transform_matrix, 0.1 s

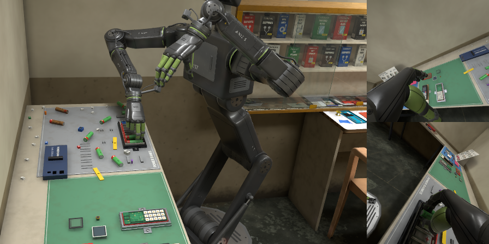R 364 -42 36, 0 0 -100, 35 94 0, 18, tips 15 28 124, 24 60 124, 6 61 124, -10 43 56, -22 42 51. L 446 311 411, 0 0 -100, -100 0 0, 96, tips 15 12 123, 21 -106 124, 4 -106 125, -13 -107 122, -28 -104 102. Base. Camera 1130 1315 840, -53 -73 -43, -83 56 7
right matrix: -0.937 0.350 0.005 0.364 0.350 0.937 0.000 -0.042 -0.005 0.001 -1.000 0.036; gripper: 0.018; thumb: 0.015 0.028 0.124; index: 0.024 0.060 0.124; middle: 0.006 0.061 0.124; ring: -0.010 0.043 0.056; little: -0.022 0.042 0.051
left matrix: 0.000 -1.000 -0.002 0.446 -1.000 0.000 -0.002 0.311 0.002 0.002 -1.000 0.411; gripper: 0.096; thumb: 0.015 0.012 0.123; index: 0.021 -0.106 0.124; middle: 0.004 -0.106 0.125; ring: -0.013 -0.107 0.122; little: -0.028 -0.104 0.102
base: 0.000 0.000 0.000

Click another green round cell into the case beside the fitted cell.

right matrix: -0.936 0.351 0.004 0.364 0.351 0.936 -0.004 -0.042 -0.005 -0.003 -1.000 0.038; gripper: 0.021; thumb: 0.015 0.029 0.124; index: 0.025 0.065 0.126; middle: 0.007 0.065 0.126; little: -0.021 0.041 0.052
left matrix: 0.000 -1.000 -0.002 0.446 -1.000 0.000 -0.003 0.311 0.003 0.002 -1.000 0.411
